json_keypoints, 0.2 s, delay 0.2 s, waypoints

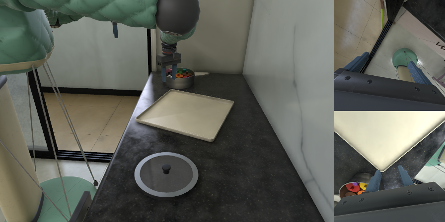R 677 14 99, 1 1 -100, -94 -34 -1, 47. L 456 451 242, 0 0 -100, 0 -100 0, 110. Base. Camera 393 -1066 515, 22 85 -47, 97 -24 0
{"right": {"points": [676.8, 13.7, 218.8, 709.1, 26.1, 99.1, 645.9, 2.8, 98.6]}, "left": {"points": [456.1, 451.5, 362.3, 455.9, 386.2, 242.5, 455.9, 516.2, 242.2]}, "base": [0.0, 0.0, 0.000]}

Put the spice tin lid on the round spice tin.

{"right": {"points": [662.6, -42.3, 218.5, 694.1, -29.9, 98.6, 631.7, -55.3, 98.5]}, "left": {"points": [457.3, 452.0, 361.1, 457.1, 386.9, 241.1, 457.1, 516.9, 241.0]}, "base": [-0.1, 0.2, 0.000]}
